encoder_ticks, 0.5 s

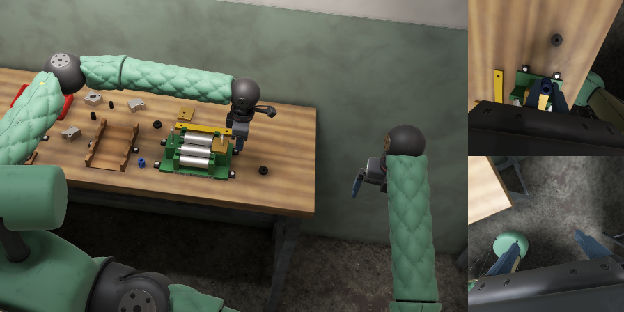R joints -59 85 86 109 96 -116 15, 510 -714 236, 0 0 -100, 0 -100 0, 110. L joints 100 -1 -91 84 99 -89 3, 691 -310 117, 1 0 -100, -99 -13 -1, 21. Torso joints 547. Base. Camera -305 -482 1228, 64 12 -76, 25 -97 6
1380,3011,3023,3284,3138,727,2215,110,3186,2032,1009,3003,3177,1036,2077,21,547,0,0,2048

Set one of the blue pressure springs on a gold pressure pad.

1379,3011,3021,3283,3137,729,2213,110,3217,2096,1037,3049,3209,999,2065,0,548,0,0,2048
